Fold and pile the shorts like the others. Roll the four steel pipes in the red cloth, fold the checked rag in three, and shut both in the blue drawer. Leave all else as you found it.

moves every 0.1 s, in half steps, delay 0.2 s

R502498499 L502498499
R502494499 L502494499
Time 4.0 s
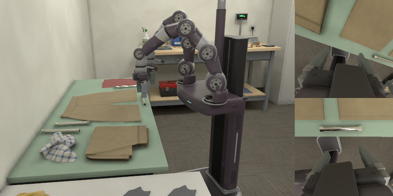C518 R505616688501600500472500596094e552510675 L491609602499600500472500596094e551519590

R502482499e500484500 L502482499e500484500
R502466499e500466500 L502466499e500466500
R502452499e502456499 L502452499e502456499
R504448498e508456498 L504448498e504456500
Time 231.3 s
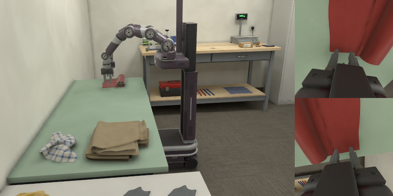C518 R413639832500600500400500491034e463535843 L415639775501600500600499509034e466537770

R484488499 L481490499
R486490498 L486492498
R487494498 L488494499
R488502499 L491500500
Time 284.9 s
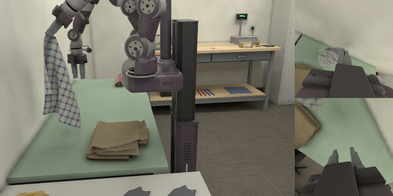C518 R408584599500600500409500542040e447469602 L397518537426566514478457588002e500453510

hold
B499498500
B496492500
B492484501
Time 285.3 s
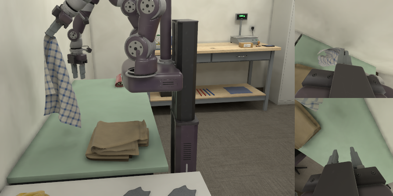C518 R408584599500600500409500542040e447469602 L397518537426566514478457588002e500453510

B488476501
R505498509 B484469501
B481462501
B478456501
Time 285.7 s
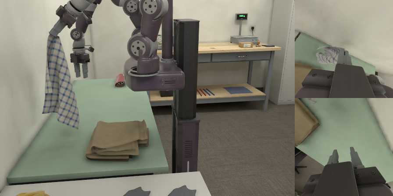C518 R411584607501600500409500542040e450469609 L400518544426566514477457587002e503453517

B475451501
B473447501
B471443502
B470440502
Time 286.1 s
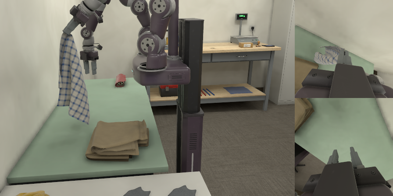C518 R420584627501600500409500542040e458469627 L409518564426566513477457587002e512453535

B469438501
B468437501
B468436502
B469438502
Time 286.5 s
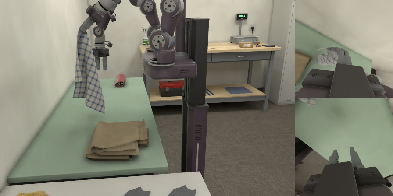C518 R431584653500600500409500541040e469469653 L421518591426566513477457587002e523453562

B470440502
B470442502
B472445501
B475451501
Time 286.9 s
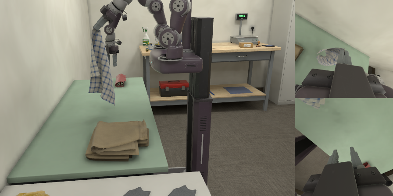C518 R443584681500600500409501541040e481469681 L433518618426566512476457587002e535453589

B478455501
B480461501
B484468501
B488475501
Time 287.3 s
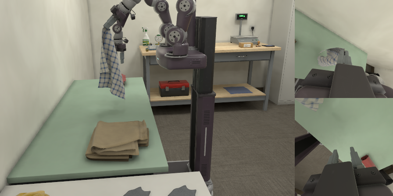C518 R452584702500600500409500540040e490469703 L443517640426566512476457587002e545453612

B491482501
B495490500
hold
hold
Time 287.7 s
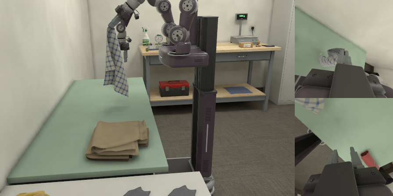C518 R456584712500600499408500540040e495469715 L447517650426566512476457587002e550453624

hold
hold
hold
hold
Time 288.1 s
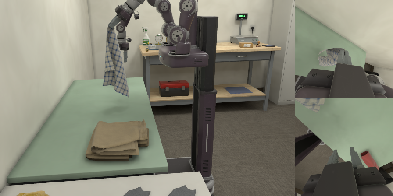C518 R456584712500600500408501540040e495469716 L447518649426566512476457587002e551453625

hold
hold
hold
hold
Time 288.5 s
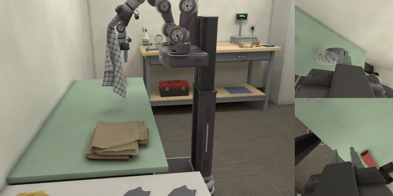C518 R456584712500600500408501540040e495469716 L447518650426566512476457587002e551453625

hold
hold
hold
hold
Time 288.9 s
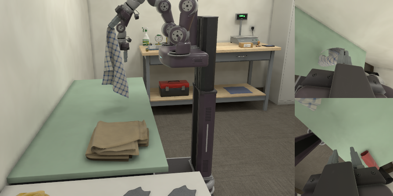C518 R456584712500600500408501540040e495469716 L447518650426566512476457587002e551453625

L502500499498502501500
R502498499500500500503 L502500499497504499500
R502500499498500501500 L502502499495506498500
L502504499492508497500
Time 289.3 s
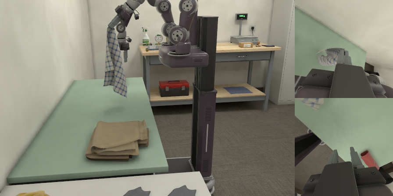C518 R456584712500600500408501540041e495469716 L447518650426566512477458588002e551453625

R503500501498500501500 L503506496489510497500
R503500501497500504500e503500501 L502506495486514494500e488488504
R502500499497500504500 L502508495483516493500
R502500499495500503500 L502508495483518493500
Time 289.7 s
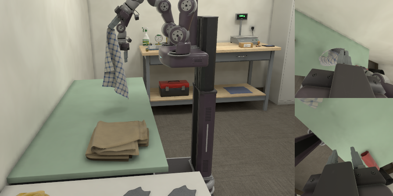C518 R456584712500600498408500540043e495469716 L447519649429569512482464592002e549453625

R504502498495500503500 L502510495481522494500
R502500499496500505503 L502510495480522492500
R502500499496502505500 L501512493477524491500
R504502498495502503500 L501512493477526491500
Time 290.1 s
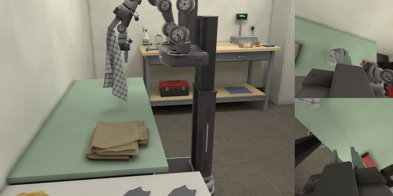C518 R456585712497600495408499540043e496469717 L447521648434574513494478597002e546451626

R504502498495500503500 L503512492477526491500
R504502498496500505500 L503512492477526490500
R504502498494500505500 L501512493477526490500
R502502499493500504500 L502512495477528491500
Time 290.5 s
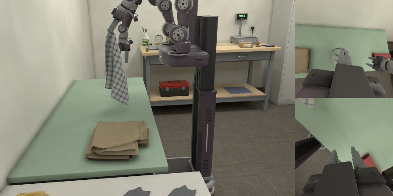C518 R457585711495599492409499541046e497469718 L446524646441580511512495599002e543451627

R504502498493500504500 L503512494477528491500
R504502498494500505503 L503512494477528491500
R504502498494500505500 L503512494479528491500
R504502498491500505500 L503512494480528492500
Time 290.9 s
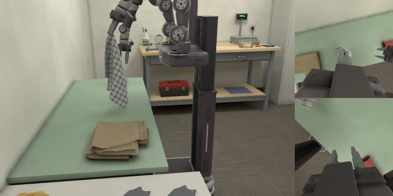C518 R457586711491599487409497541047e497470719 L446527645449586508532510594002e538451628

R504502498492500506500 L502512495482526491500
R504504498492500506500 L502512495482526491500
R504504498492500506500 L503510496485524492500
R504502498492500506500 L505510497487524493500
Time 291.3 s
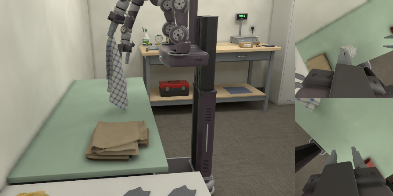C518 R457587710487597481409496541049e499471721 L446530644457590505552520583002e534452629

R504502498492500506500 L505510497491522491500
R505502497491502505503 L504510498494520492500
R504502498491502505500 L504510500494520492500
R504502498492500506500 L504508500493522495500
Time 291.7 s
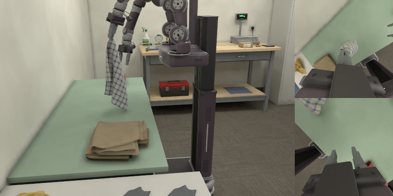C518 R457588710483595475409494542049e502473722 L446533643463593504566524571002e530452629

R504502498492500506500 L504508500493524495500
R504502498492500506500 L506510499493526495500
R504502498494500505500e504508507 L504510500493528495500e494504501
R504502498493500504503 L504510500492530493500e485504501
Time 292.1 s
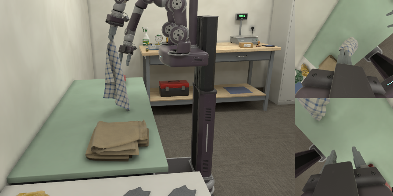C518 R458589710479593470410493543052e505476724 L447535644468595505579524557002e527453630

R504502498491500505500 L504510500492532493500
R504502498492500506500 L503510501493532495500
R505502497494502505500 L504510500493534495500
R504502498494500505500 L506510499491536496500
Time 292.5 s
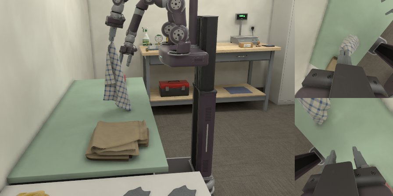C518 R458590709475590464410492543055e506478725 L447538644473596505590523536002e524454630

R504502498493500504500e498506505 L506510499491536496500e494504501
R504502498493500504500e497504506 L504510500493534495500e488504502
R504502498496500505500e502508504 L502510499493534495500
R502500499496500505503e505508502 L502510499494534497500
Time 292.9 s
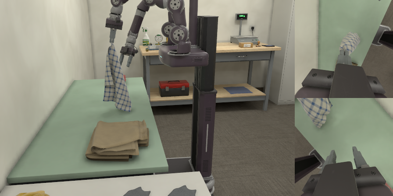C518 R458591709472587460411492544055e508480726 L448540644478597506597521510002e522455630

R504500498495502503500e505506504 L504508498492534497500
R504500498495500503500 L506508499492536497500
R504500500495500503500 L504508500494534497500
R504500498496500505500 L504508500494532497500
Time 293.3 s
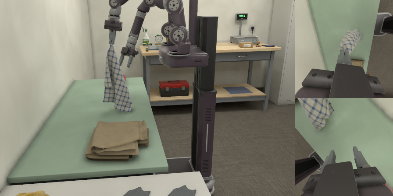C518 R458592709469585457411491545058e508481727 L448543644483598505597518483002e519457631

R504500498 L504508498494532497500
R502500499498500501500 L504506498494530497500
R502500499496500502500 L504506498495528498500
R503500501496500502503 L504506498495526498500
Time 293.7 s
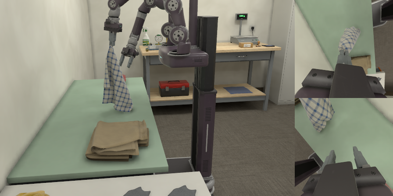C518 R459592708468583455411490545058e509483727 L448545644487599504590514459002e517458631

R504498500 L504504500495522498500
L504502500496518497500
Re494496501 L504502498497516499500
L502502499497514499500
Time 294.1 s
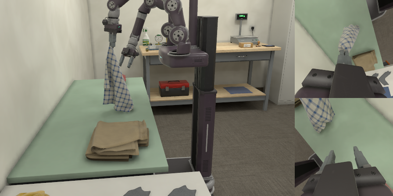C518 R459592708467582453411490545061e509483728 L448546643489599502582510443002e515458632

R502500499 L502502499497510499500
hold
L503498501500502500500
hold
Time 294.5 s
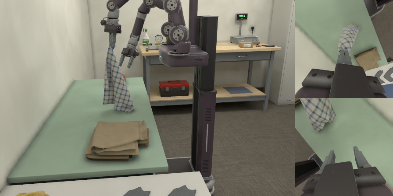C518 R459592708467582453411490545061e508483728 L448547643490599501576508436002e514458632

L504498498
hold
hold
hold
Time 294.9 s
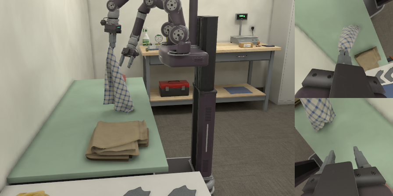C518 R459592708467582453411490545061e508483728 L448547643490599501576508435002e514458632

hold
R504498498
hold
hold
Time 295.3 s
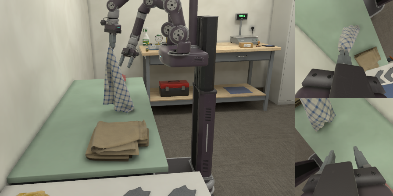C518 R459592708467582453411490545061e508483728 L448547643490599501576508435002e514458632

hold
R503494501 L503494501
R503482501e502484499 L503482501e500484500
R502468499e500468500 L502468499e500468500
R502454499e500456500 L504454498e502458499
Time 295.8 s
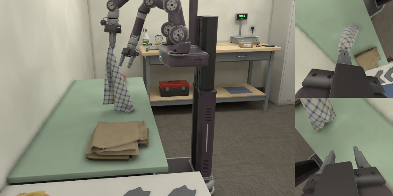C518 R459592708467582453411490545061e508483728 L448547643490599501576508435002e514458632

R504446498e506450499 L504446498e506456499
R502450499e504452498 L502450499e502456499
R502458499e498458501 L502456499e500458500
R502458499e498458501 L502458499e500458500
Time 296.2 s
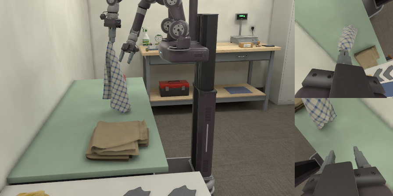C518 R459583708467582453411490545061e509474728 L448538643490599501576509435002e515450632

R503456501e500458500 L503456501e502458499
R503458501e500460500 L503458501e500458500
R504464498e498464501 L504462498e498460501
R504472498e494470501 L504472498e496462500
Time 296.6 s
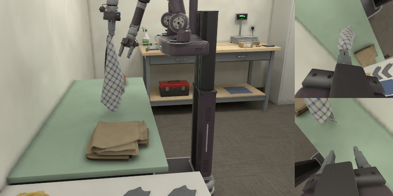C518 R459573708467582453411490545061e509465728 L448529643490599501576508435002e515441632

R502486499
hold
hold
hold
